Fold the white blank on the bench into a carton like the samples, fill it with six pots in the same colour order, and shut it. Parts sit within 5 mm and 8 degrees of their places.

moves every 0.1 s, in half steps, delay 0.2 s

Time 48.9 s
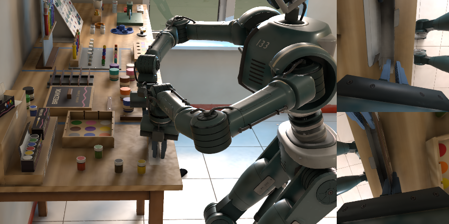C523 R490689641502598479400500494000e514624722 L498691604499599515597504477013e527630528

L494496511492618503500
L500498512498620500500
L504500511500610500500e494488511
L503500508500570500500e497490505
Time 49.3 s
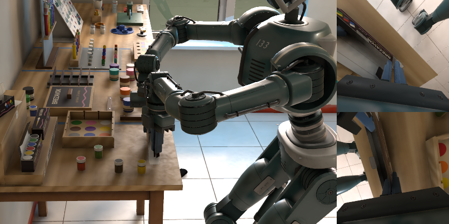C523 R490689641502598479400500494000e514624722 L497688606500600500549500413009e521625537

L500500502500528500491e500494498
L500502500
L500502500
hold
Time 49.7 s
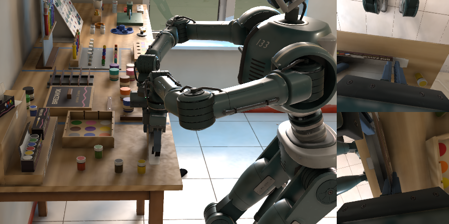C523 R490689641502598479400500494000e514624722 L497688608500600500498500400008e520623538

hold
L500502498501498496500
L498504498500498490500
L498504498500500488500
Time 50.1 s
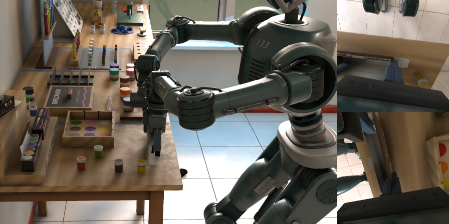C523 R490689641502598479400500494000e514624722 L497688608500600500497500400000e520623538

L498504498500500488500
hold
hold
hold
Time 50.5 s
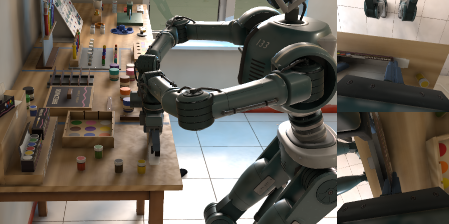C523 R490689641502598479400500494000e514624722 L497689608508600501498501400000e520624539

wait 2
L500502498500498500512
hold
L500502498500500500500
L500500500
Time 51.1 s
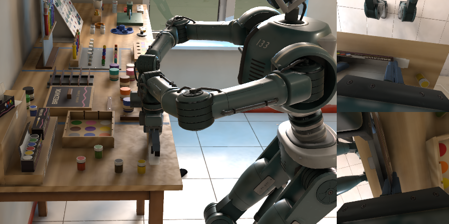C523 R490689641502598479400500494000e514624722 L497689608508600501498501400004e520624539

L498488500499496504500
L496466499498490514500
L496462490499468516500
L502480477500432510500
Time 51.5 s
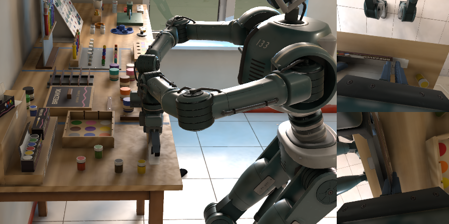C523 R490689641502598479400500494000e514624722 L497688608508600500499500400012e520624539

L499496470500402502500e513498471
L491502471500392500500e510498478
L482500481500388500500
L478502490500384500500
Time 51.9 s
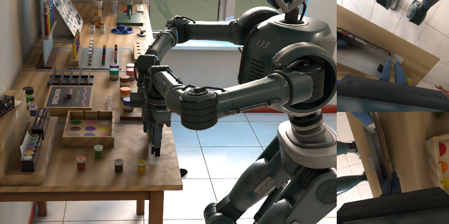C523 R490689641502598479400500494000e514624722 L496683604500600500541500409012e522621534

L479502497502384500503
L485504507502386500500
L491514508500412500500e496510511
L495530507500454500500e497512509
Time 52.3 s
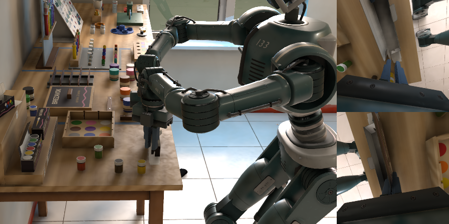C523 R490689641502598479400500494000e514624722 L492683601500600500594500467012e523623533

L501532506500462500497
L508520511500430500500
L510504512500398502500
L512498512502386502500e501510504
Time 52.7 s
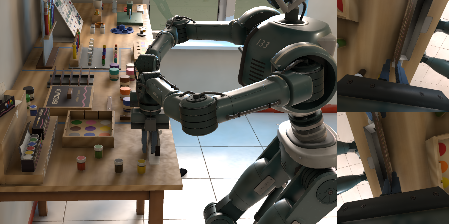C523 R490689641502598479400500494000e514624722 L491688602500600500599500513015e522626535

L510498512502384502500e501510504
L506500513503384504497e499510506
L502500514503386506495
L498500511505386507500
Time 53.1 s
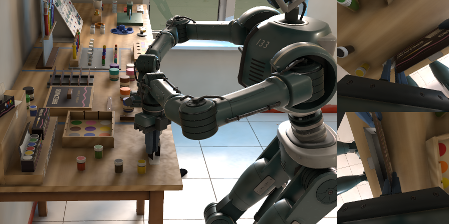C523 R490689641502598479400500494000e514624722 L493689605499600500562501579012e522629536

L497500509505410505500
L499500504503454504500
L498500502500486502495
hold
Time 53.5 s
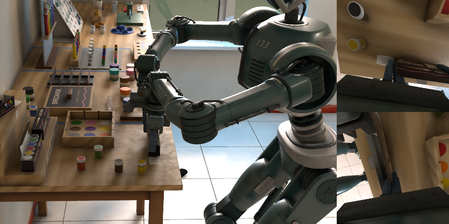C523 R490689641502598479400500494000e514624722 L494689607495600500496500600004e522632538

L500502500
L500502498500500500500
hold
hold
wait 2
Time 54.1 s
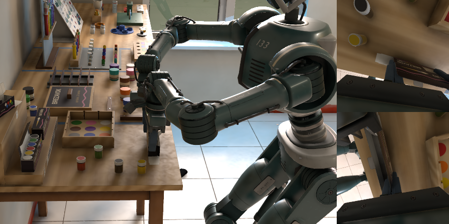C523 R490689641501598479400500494000e514624722 L493689607494600499484500599000e522632538

L500502500
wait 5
L500502500500500500512
hold
hold
hold
L502488500501504496500
L508466499500512490500
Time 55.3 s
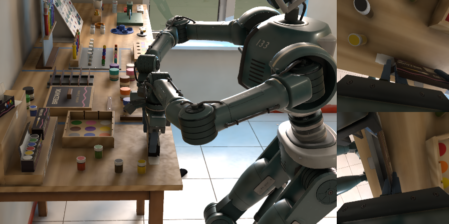C523 R490689641502598479400500494000e514624722 L493689607494600499484500599012e522632538

L511462480517516491488
L512478449546514496500
L509494437553506501500
L506498462531502503500
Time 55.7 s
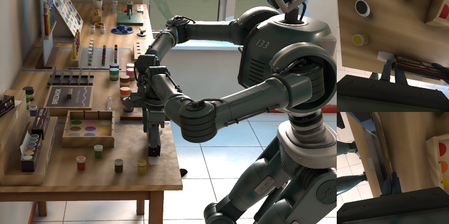C523 R490689641502598479400500494000e514624722 L495684606499600504491496600008e523631535

L501498494
hold
hold
hold
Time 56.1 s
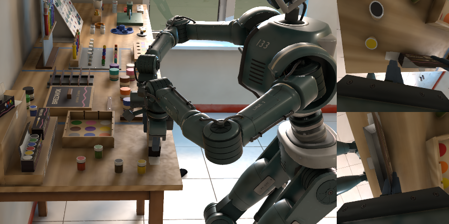C523 R490689641502598479400500494000e514624722 L496683598498596528494472596000e535634519

hold
R500496502486500500500 L501506480516498501500e533502466
R499492506474500500500 L500512464535498500500
R499492508475500498500 L500526465545500500500
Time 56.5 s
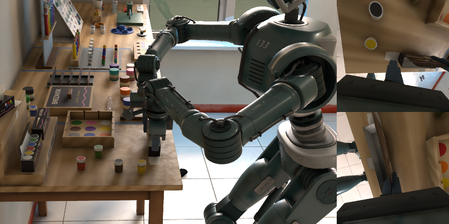C523 R490689641502598479400500494000e514624722 L496683598498596528494472596000e535634519

R499494504482500499500 L500538488543500501500
L500532510529500501500
R500498500496500501500 L498514525513500502500
L498492525504500501500
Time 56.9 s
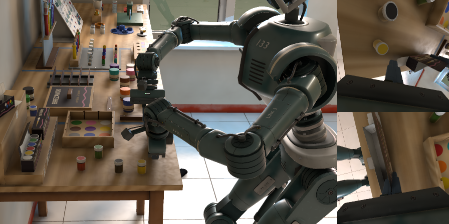C523 R490688642502593464400500494000e520626729 L496688592497585552494448585000e548639509

L500480514
R501502496508500501500 L501482508502500500500
R501506496516500499500 L499496506502500500500
R501508496518500501500 L499504506
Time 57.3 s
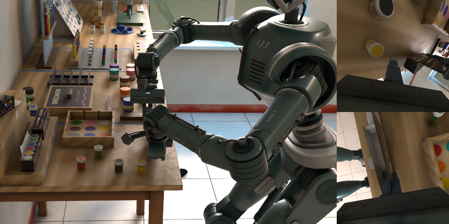C523 R490687642502593463400500494000e520626730 L496688596496582558494442581000e548640510

R499506496518500501500 L499506508502500500500
R499506496516500501500 L500502512504500501500
R500504498512500500500 L498498514508500501510
R500502500 L499494518
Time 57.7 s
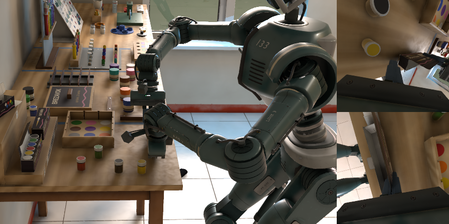C523 R490688641501597474400500494000e516625724 L496688598496581559494441581000e547641510

L499492520
L500490522
L498490523
L498492523499500504500
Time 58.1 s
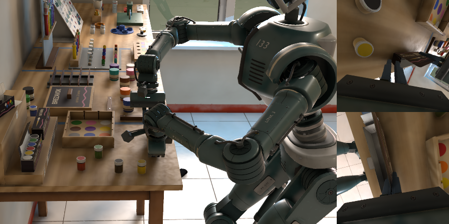C523 R490689641501598479400500494000e514624722 L495687602496579562494438579010e546642512

L498496523499500508500
L501504516501500508500
L501508508499500506500
L501512504492500503500
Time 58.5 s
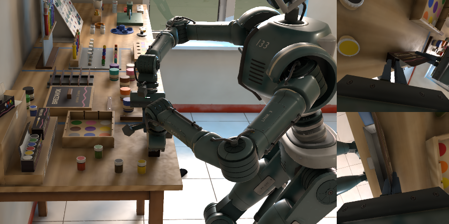C523 R490689641501598479400500494000e515624722 L495685606494579561496439579010e544642514

L499510506482498503503e478488514
L499512506464498500500e453476534
L501510504447496499495e433468556
L498508500437494501500
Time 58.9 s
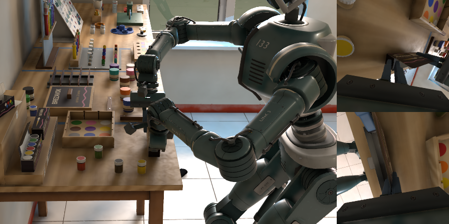C523 R490689641501598479400500494000e515624722 L495687608491582556498443582013e542642516

L498506498438494503488
L498504498447496501500
L498504498459498499500
L498504500478498500500
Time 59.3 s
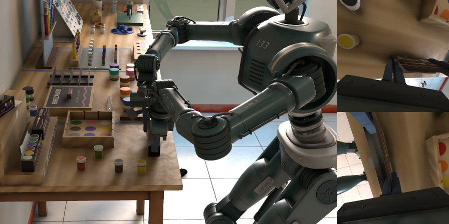C523 R490689641501598479400500494000e515624722 L495689608490598518494481598004e528635529

hold
L500504500
hold
hold
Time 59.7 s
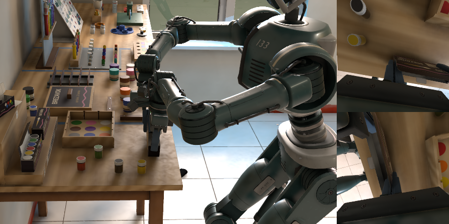C523 R490689641501598479400500494000e515624722 L495689608491600498492501600002e522632538

hold
L500504502502502500510
L500504502502502500508
hold
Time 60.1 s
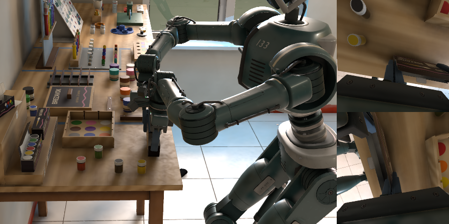C523 R490689641501598479400500494000e515624722 L495689608491600499492501600002e522632538

hold
L502496500501500494500
L506492499502500486500
R498502500501500494500 L510490500501500484500
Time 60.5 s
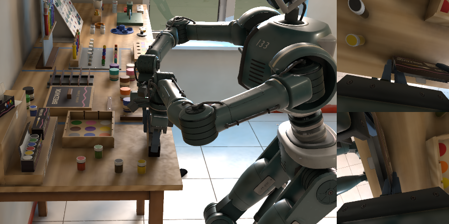C523 R490689641501598479400500494000e515625722 L495689608491600499493500600009e522633538

R496502499501500482500e491498485 L512496500
R492502499501500471500 L514500502
R492502499502498467500 L514502500
R492502499502498467500 L514500500
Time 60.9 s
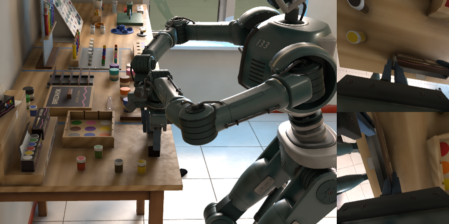C523 R489689641510597480401509494000e514624721 L497688608500600500493500600009e522633538

R494502499501500469500 L514500500
R494502499500500476500 L510500500
hold
R500502498502500498514 L498490500
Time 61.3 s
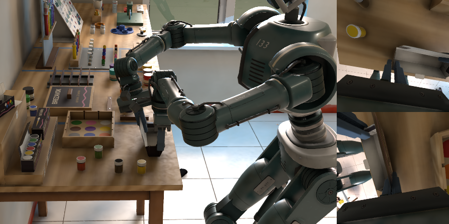C523 R488689641532593481405532494000e511626714 L500688608500600500493500600009e523633537

L492468499
R492482503500500502514 L490452500
R480448512 L494446499
R471422517498500500504e497460505 L500448500498500500500e492468501
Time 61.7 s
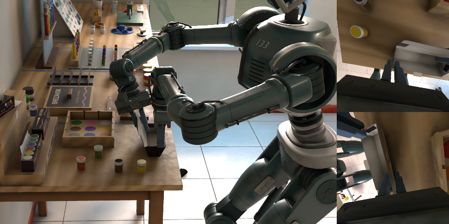C523 R488689641535592482406535494018e510627712 L499684608500600500493499600009e522632537

R469416518e496454503 L500446500e492464501
R476436514 L500460500
R487466506 L500478500
hold
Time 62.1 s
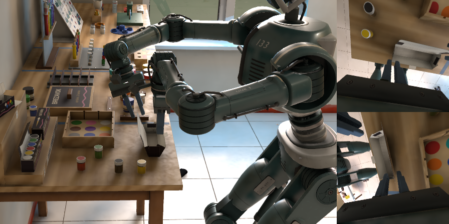C523 R482674644534592481406534494023e509620713 L499673608499600500493500600009e521625538

hold
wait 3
R502502500
hold
hold
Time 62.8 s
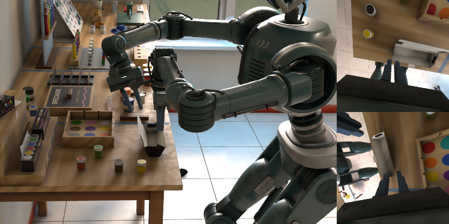C523 R481672644535592481406534494023e509618712 L499671608500600500493500600009e521624538

hold
R499466520501498504500 L503490483500514500504
R501436542501496506504 L506480466502530502507
R501430565502492510500 L509480460503538504500
R502448581502488512506 L509486460503540504503
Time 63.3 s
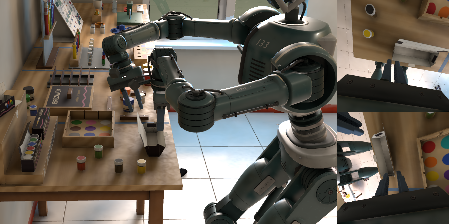C523 R481670645534592481406533493023e510617714 L499671607500600500497500600011e521624537

R502466593502488514500e540480564 L507492460502540502500
R503478599502488514503e548482569 L507494458502540502503
R501486599501488516500 L509496458500538502500
R499494602501488516504 L509498460500538502503
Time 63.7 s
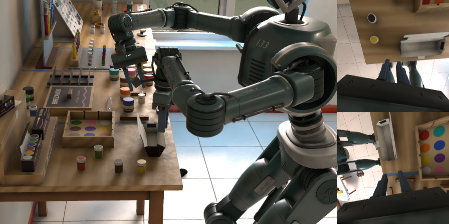C523 R481659659528595484404527488030e516612726 L501667600498600503521498598019e526622527

R499500602502486514500 L507498460502540502500
R501508601502486514503 L507498460503540504503
R501516597503488516500 L507498460503538504500
R503526597503488516503e563506548 L507498460500538502503
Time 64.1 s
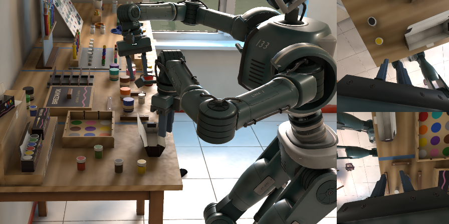C523 R481656683518598487403515478037e527611739 L503666590497600505551497586025e532622519

R502538591502488514500e560506540 L509500460500540502500
R500550583502490512500e552510534 L509500458502540502503
R499568565502492510500e543516523 L509500460502538502500
R500576547501494508500 L507498460503538504504
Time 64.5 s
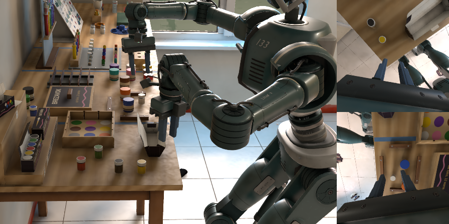C523 R482660700510599489405506471043e540613749 L504666583496600507570497571031e539622512

R500552524 L507500460503540504500
R499520508 L507502458502540502500
L507502460500538502500
L507502460500538502506
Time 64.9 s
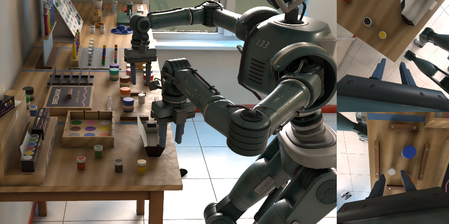C523 R482675713504599490406500465043e546616752 L507666573497599511589498545038e548622505

L507500460503540504500
L508500462503538504500
L506500475500524502500
hold
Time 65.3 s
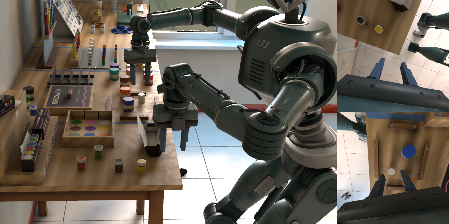C523 R482675713504599490406500466043e546616752 L508666565498599513598499518044e556621500

hold
hold
R505522507
R508546513
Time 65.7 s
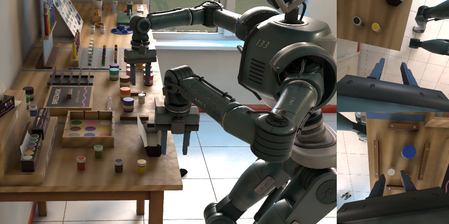C523 R482675713504599490406500466043e546616752 L509666561499599514600500507044e559621499

R506556513
R503546506500500500496
R500534500
R500522498500500500481
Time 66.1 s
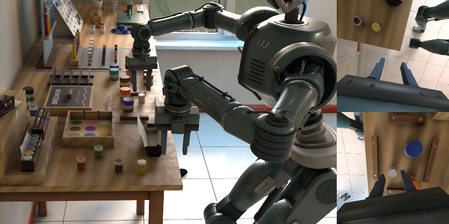C523 R483683715504599490406500466043e547618753 L509666562499599513600500508044e558621499

R500514500
R500506500
hold
hold
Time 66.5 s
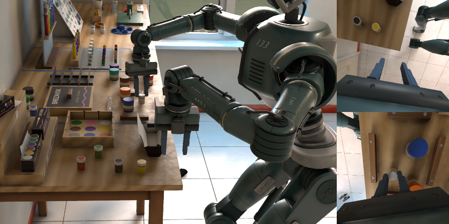C523 R483687715504599490406500465025e547619752 L509666561499599514600500508044e558621499

R500504500500500500497
R500500500
R500480500
R501456496
R504434475500502500500 L500500500
R508428450500504500500
